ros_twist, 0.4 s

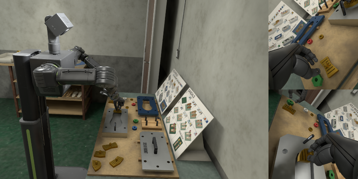R 428 84 82, 1 0 -100, 57 82 0, 3, tips 13 32 104, 20 49 105, 5 46 105, -9 35 47, -18 36 43. L 374 344 74, 0 0 -100, -96 26 0, 16, tips 12 -25 104, 20 -53 105, 5 -54 105, -8 -34 55, -18 -33 50. Base. Camera 482 -1164 714, 4 93 -36, 100 -2 6

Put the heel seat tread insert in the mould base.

right_twist: {linear: {x: -0.003, y: -0.004, z: -0.038}, angular: {x: 0.06, y: -0.06, z: 0.00}}
right_gripper: {position: 0.000}
right_thumb: {thumb_x: 0.000, thumb_y: 0.000, thumb_z: 0.000}
right_index: {index_x: 0.000, index_y: 0.000, index_z: 0.000}
right_middle: {middle_x: 0.000, middle_y: 0.000, middle_z: 0.000}
right_ring: {ring_x: 0.000, ring_y: 0.000, ring_z: 0.000}
right_little: {little_x: 0.000, little_y: 0.000, little_z: 0.000}
left_twist: {linear: {x: -0.007, y: -0.018, z: -0.020}, angular: {x: 0.00, y: 0.00, z: 0.00}}
left_gripper: {position: 0.016}
left_thumb: {thumb_x: 0.000, thumb_y: 0.000, thumb_z: 0.000}
left_index: {index_x: 0.000, index_y: 0.000, index_z: 0.000}
left_middle: {middle_x: 0.000, middle_y: 0.000, middle_z: 0.000}
left_ring: {ring_x: 0.000, ring_y: 0.000, ring_z: 0.000}
left_little: {little_x: 0.000, little_y: 0.000, little_z: 0.000}
cmd_vel: {linear: {x: 0.000, y: 0.000}, angular: {z: 0.000}}
